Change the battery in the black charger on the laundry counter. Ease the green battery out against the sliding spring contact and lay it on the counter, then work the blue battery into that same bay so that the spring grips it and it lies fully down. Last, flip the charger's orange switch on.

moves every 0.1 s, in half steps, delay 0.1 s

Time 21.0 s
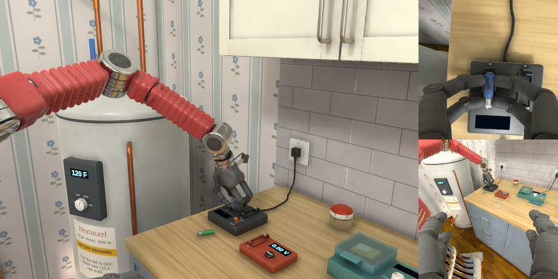C515 R467547311524541588596503472126t518426647i518574647m482574647r482426647e406585234 L523620500521596518563500422010t518514630i518488630m482487630r482513630e441520491

L498506502485498517500
L498508502485498517500
L498508502487500517500
L498510502487500517500e540506472
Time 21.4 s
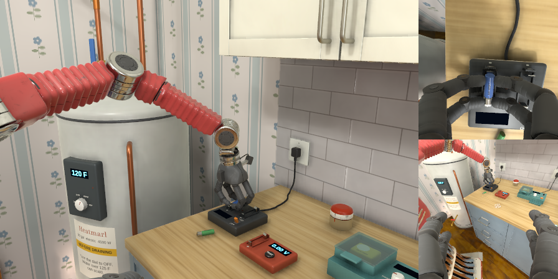C515 R467547311524540588596503472126t518426647i518574647m482574647r482426647e406585234 L522621500511599509564500423010t518514629i518489629m482488630r482513630e445521488

L498510502488500514500e539502470
L500506500492500512500e532504474
hold
L498504502498500502500
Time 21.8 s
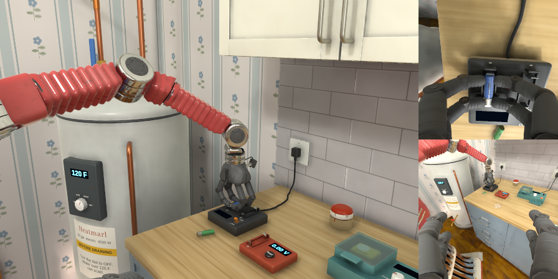C515 R467547311524540588596503472126t518426647i518574647m482574647r482426647e406585234 L522622500501600501564500423010t518514630i518488630m482487629r482512629e453523483

hold
hold
L498502500i501502499m501504498
L498500500m500503499r500497499
Lt500499500i500501500m500501500r500499500
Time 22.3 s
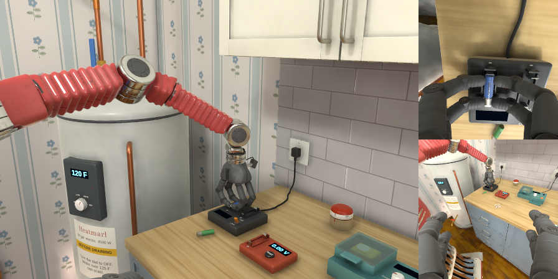C515 R467547311524541588596503472126t518426647i518574647m482574647r482426647e406585234 L522622500500600500563500423010t518514630i518488630m482487629r482512629e453523483

Lt500501500i500499500m500499500r500501500
hold
L498500502t500502500i500499500m500499500r500501500
Li500499500m500499500r500502500
Lt500504500i500496500m500496500r500504500
Lt500506500i500495500m500494500r500506500
L498498500t500506500m500496500r500504500
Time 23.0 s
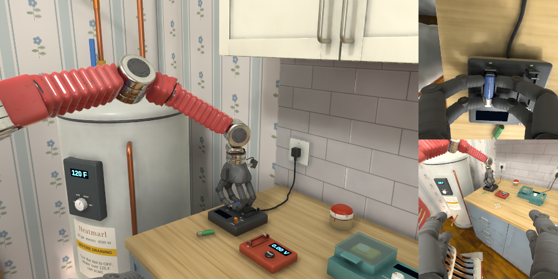C515 R467547311524541588596503473126t518426647i518574647m482574647r482426647e406585234 L522622500500600500563500423016t518517629i518486629m482484629r482516629e453523483

hold
Lt500500501
L498492500t500498500
L498484500r500501501
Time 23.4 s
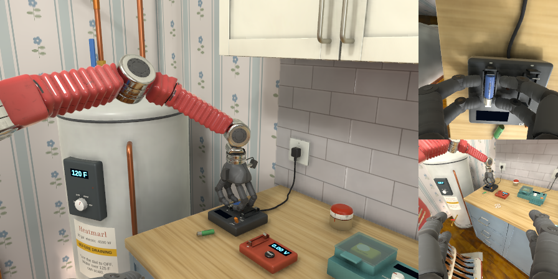C515 R467547311524541588596503473126t518426647i518574647m482574647r482426647e406585234 L522622500500600500563500423024t518522630i518482630m482481629r482518629e452523483

L496478503t500499500i500498501m500500501
L495476505m500499501r500501501
L490482510500502500500t500500501
L486492515500504500500
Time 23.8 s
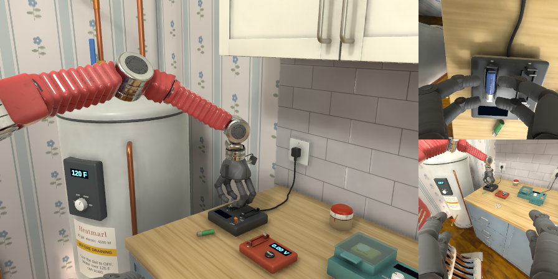C515 R467547311524541588596503473126t518426647i518574647m482574647r482426647e406585234 L522618500500600500563500423023t518520630i518481630m482481630r482519630e450521484

L488502514
L494508509500502500500
L497510505500502500500
L496510503500504500500
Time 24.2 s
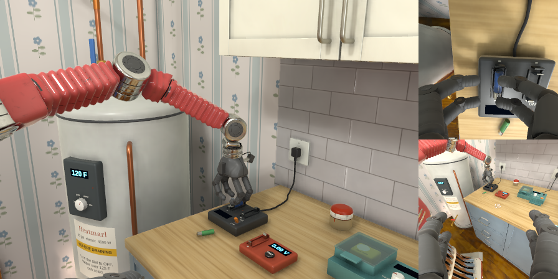C515 R467547311524541588596503473126t518426647i518574647m482574647r482426647e406585234 L520620503500600500562500421024t518520630i518481630m482481630r482519630e449522485

L498510502
L498510502r500501501
L496510503
Lt500501502r500502502
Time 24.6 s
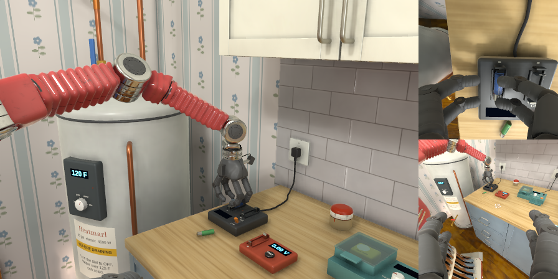C515 R467547311524540588596503472126t518426647i518574647m482574647r482426647e406585234 L520620503501600500561499420022t518519629i518481630m482481630r482519629e450522485

Lr500503503
Lt500502503
L496506503r500503503
L496500503t500502503r500504504
L496490503t500504503i500497500m500497500r500506504
L498476500500502502500t500508503i500494500m500494500r500510503
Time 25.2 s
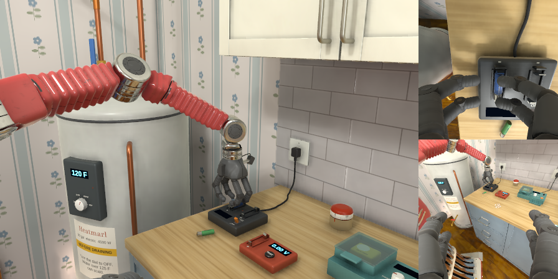C515 R467547311524541588596503473126t518426647i518574647m482574647r482426647e406585234 L520620503501600500560499420024t518520631i518481630m482481630r482520630e449522486

L500462498500504500500t500511501i500491500m500491500r500513501e492478501
L501462494501512496500t500510500i500490501m500489501r500510499
L504470489501520494500t500509503i500489505m500489505r500508503
L506484487499528492500t500509508i500488510m500489510r500508508
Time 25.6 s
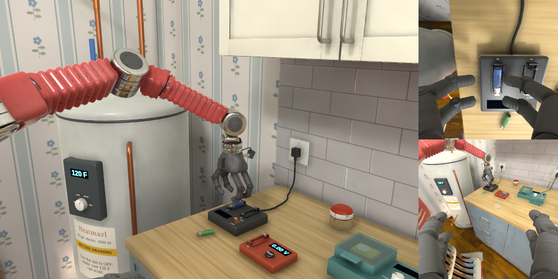C515 R467547311524541588596503473126t518426647i518574647m482574647r482426647e406585234 L520614502502600500555499417046t518532633i518471631m482470631r482533632e446518487

L509492484499532492500t500508511i500488513m500489513r500507511
L509494482500536490500t500508510i500490511m500490511r500509511
L509494480500538490500t500509506i500490506m500490506r500510507
L507496482498536490500t500510502i500490502m500490502r500511503
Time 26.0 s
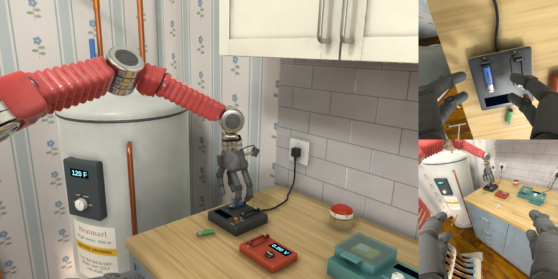C515 R467547311524541588596503473126t518426647i518574647m482574647r482426647e406585234 L522612499507600499538496407070t518542644i518456644m482457644r482542644e444518488

L509496482498536488500t500511500i500490500m500489500r500511500
L509496482498536488500t500512500i500489500m500489500r500511500
L509496480500538488500t500512500i500489500m500489500r500511500
L509496482500536490500t500511500i500489500m500489500r500511500
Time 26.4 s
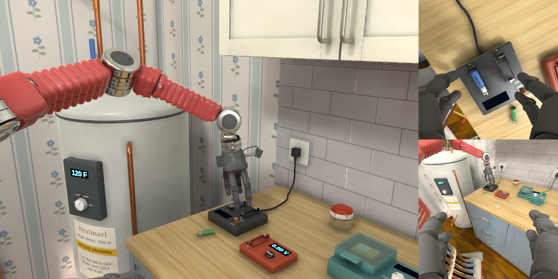C515 R467547311524541588596503473126t518426647i518574647m482574647r482426647e406585234 L524612495514599495512493401096t518556647i518444647m482444646r482556647e441519490

L509496482498536490500
L509496482498536490500
L509496482498536490500
L509494482498536490500
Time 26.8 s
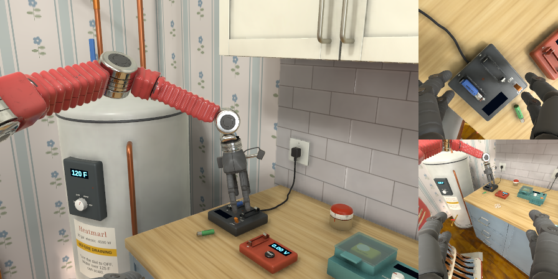C515 R467547311524541588596503473126t518426647i518574647m482574647r482426647e406585234 L527611491520597489481493402118t518567646i518433647m482433646r482567647e440521492

L509496482500536490500
L509496482500536488500
L509496482498536488500e504496497
L509496484498536490500
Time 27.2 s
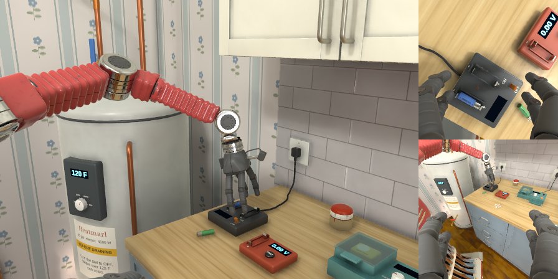C515 R467547311524541588596503473126t518426647i518574647m482574647r482426647e406585234 L529611487524596483456495410118t518567646i518433647m482433646r482567647e440522492

L509494484500536490500
L509496482500536490500e509500494
L509496484498534490500e511502494
L508496486499528492500e509502494
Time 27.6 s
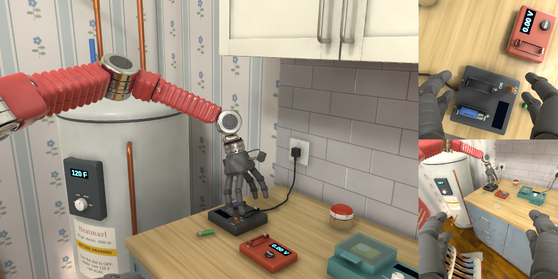C515 R467547311524541588596503472126t518426647i518574647m482574647r482426647e406585234 L531611483525594476434498424118t518567646i518433647m482433646r482567647e442522491

L504496491499520494500
L501496496499510496500
L500496498500504498500
hold
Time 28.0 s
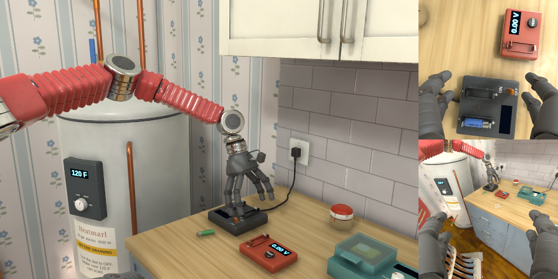C515 R467547311524541588596503472126t518426647i518574647m482574647r482426647e406585234 L532610481525593472426500433118t518567646i518433647m482433646r482567647e442522490

hold
L498502500t500499500i500501500m500501500r500499500
L498506500
L500512502
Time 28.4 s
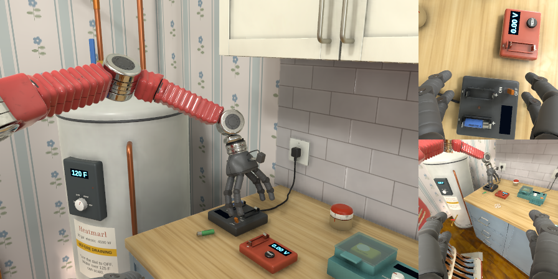C515 R467547311524541588596503472126t518426647i518574647m482574647r482426647e406585234 L532611481525593472425501433117t518567646i518433647m482433646r482567647e442522490

L500514502
L500516500
L498518500
L498514500
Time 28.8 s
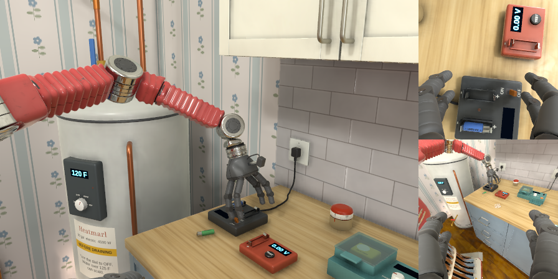C515 R467547311524541588596503472126t518426647i518574647m482574647r482426647e406585234 L532614481525593472426501433116t518566646i518434647m482434646r482566647e444523490

L500508500
L500502500
hold
hold
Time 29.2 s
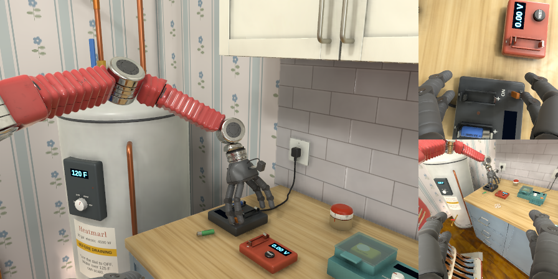C515 R467547311524541588596503472126t518426647i518574647m482574647r482426647e406585234 L532617481525593473426501433116t518566646i518434647m482434646r482566647e445524489

Lt500498500i500501500m500502500r500499500
Lt500495500i500505500m500506500r500495500
Lt500492500i500508500m500509500r500492500
Lt500490500i500510500m500510500r500490500
Lt500491500i500510500m500505500r500501500
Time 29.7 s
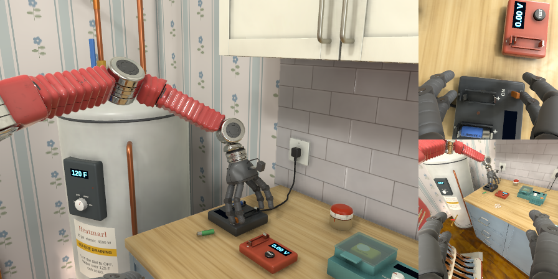C515 R467547311524541588596503472126t518426647i518574647m482574647r482426647e406585234 L532617481525593472426501433106t518561647i518439647m482440646r482561647e445524489

Lt500494500i500505500m500500501
Lt500498500i500501500m500502500r500499500
Lt500500501i500511500m500515501r500484501
Lt500485501i500531498m500535498r500464499
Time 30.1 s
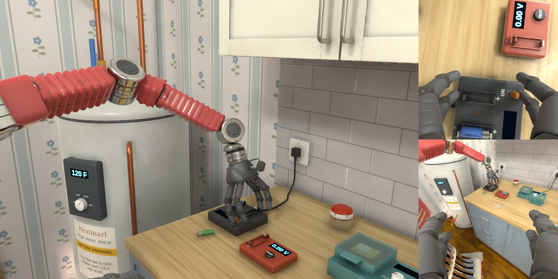C515 R467547311524541588596503473126t518426647i518574647m482574647r482426647e406585234 L532617481525593473426501433089t518552647i518447647m482443647r482560647e445524489

Lt500471498i500547490m500552491r500447492
Lt500472496i500541488m500554488r500446490
Lt500489498i500516495m500545491r500456493
L498500500500500500500t500524501i500460507m500501499r500498500
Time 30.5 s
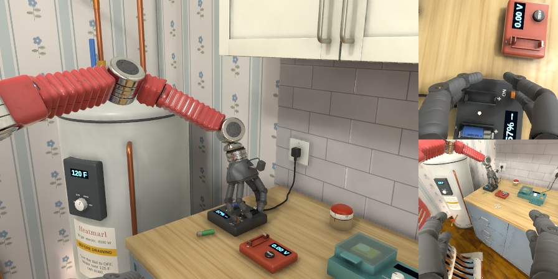C515 R467547311524541588596503473126t518426647i518574647m482574647r482426647e406585234 L532616481525593472426500433015t518524645i518494638m482448647r482552647e445524489

Lr500497500
Lm500503499
Lr500495500
Lm500506500
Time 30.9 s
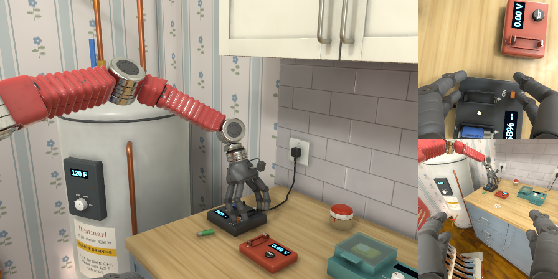C515 R467547311524541588596503473126t518426647i518574647m482574647r482426647e406585234 L532617481525593472425499433081t518550647i518452647m482446646r482554646e445524489

Lr500494500
Lm500507501r500493500
hold
Lm500508501r500492501
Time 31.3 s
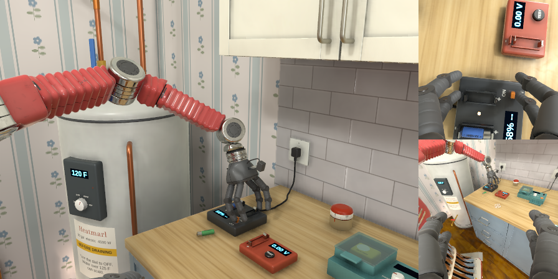C515 R467547311524541588596503473126t518426647i518574647m482574647r482426647e406585234 L532617481525593472426500433084t518550646i518450647m482446646r482553646e445524489

Lt500503500i500497500m500506501r500494501
L500498500t500506500i500493500m500502501r500498501
Lt500509500i500490500m500498501r500503501
Lt500510500i500489500m500493501r500507502
Lm500491501r500509501
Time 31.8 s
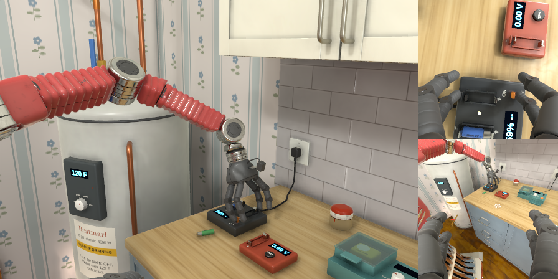C515 R467547311524541588596503473126t518426647i518574647m482574647r482426647e406585234 L532616481525593472426500433100t518558647i518442647m482445647r482556647e445524489

Lt500504500m500493500
Lr500503499
Lm500499499
L498496500
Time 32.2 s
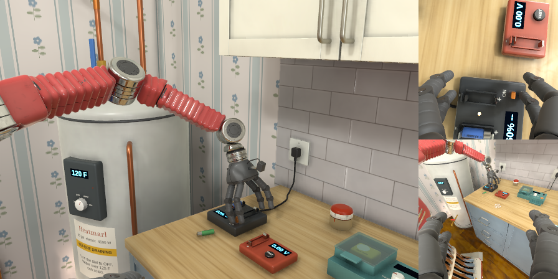C515 R467547311524541588596503473126t518426647i518574647m482574647r482426647e406585234 L532617481525593472426500433111t518564647i518437647m482437647r482563647e445524489

L498488500
L498480500
L498470498
L491460497502500498500
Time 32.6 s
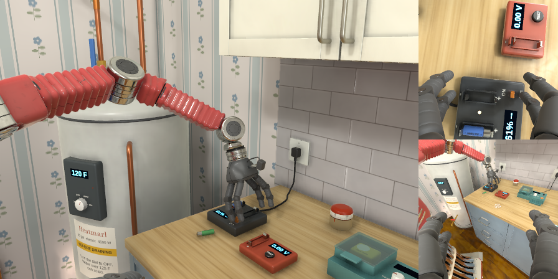C515 R467547311524541588596503473126t518426647i518574647m482574647r482426647e406585234 L532614481525593472426500433111t518564647i518437647m482436647r482564647e444523490

L480450491505500493500e456482524
L467446488506500487500e428502540
L458448479507502484500e403538548
L453454476509502482500
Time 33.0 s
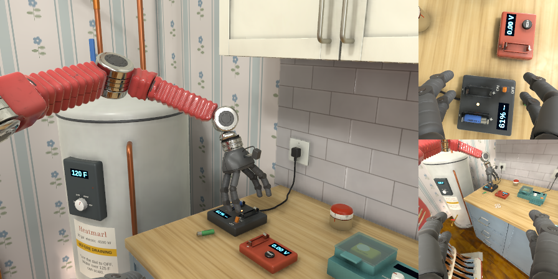C515 R467547311524540588596503473126t518426647i518574647m482574647r482426647e406585234 L528605479531592475426507433111t518564647i518437647m482436647r482564647e429525497

L455454476511500480500
L451454474510500478500e405630515
L453456478510500478500
L461466485509500484500
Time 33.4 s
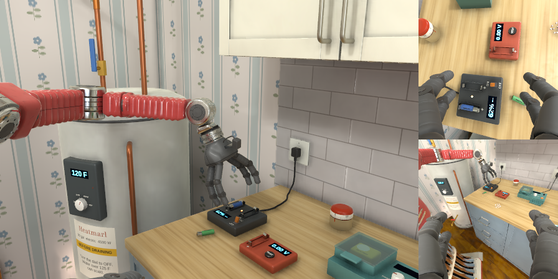C515 R467547311524541588596503473126t518426647i518574647m482574647r482426647e406585234 L518595474545587481428523435111t518564647i518437647m482436647r482564647e410549501

L476478490506500491500
L489488496
hold
hold
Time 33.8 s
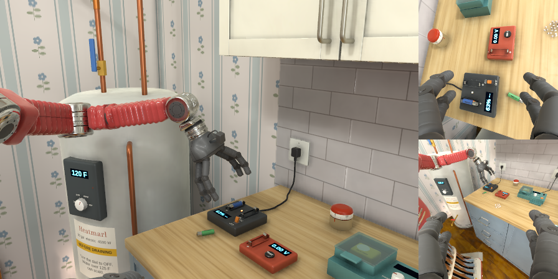C515 R467547311524541588596503473126t518426647i518574647m482574647r482426647e406585234 L514591473550585484429530436111t518564647i518437647m482436647r482564647e406553501

hold
hold
hold
hold
hold
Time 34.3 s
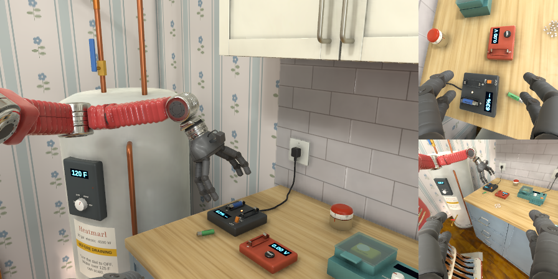C515 R467547311524541588596503472126t518426647i518574647m482574647r482426647e406585234 L514591473550585484429529436111t518564647i518437647m482436647r482564647e406553501

hold
hold
hold
hold
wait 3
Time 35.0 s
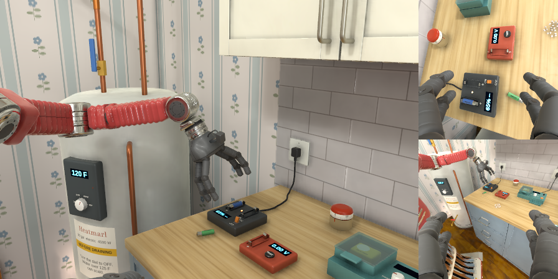C515 R467547311524541588596503472126t518426647i518574647m482574647r482426647e406585234 L514591473550585484429529436111t518564647i518437647m482436647r482564647e406553501

hold
hold
hold
hold
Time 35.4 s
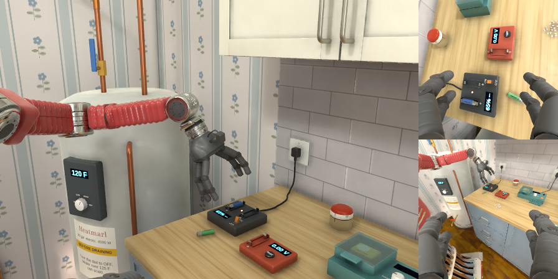C515 R467547311524541588596503472126t518426647i518574647m482574647r482426647e406585234 L514591473550585484429529436111t518564647i518437647m482436647r482564647e406553501

done
